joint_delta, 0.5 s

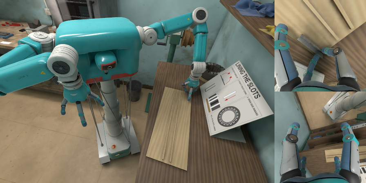R joints 84 43 -54 107 98 -107 -8, 401 -124 1185, 0 0 -100, 0 100 0, 126, tips 0 -73 123, 72 0 123, 0 72 123, -72 0 123. L joints 14 109 -59 118 -96 43 -102, 237 553 929, 1 4 -100, -58 -81 -4, 13, tips 0 15 123, 92 0 111, 0 -11 123, -101 0 104. Torso joints 556. Base. Camera 767 -35 1605, -66 24 -71, 31 95 3

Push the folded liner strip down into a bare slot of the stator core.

Rt500500500i500500500m500500500r500500500 L500500500500500500500491t500493500i506500496m500501500r500500500 B500500500
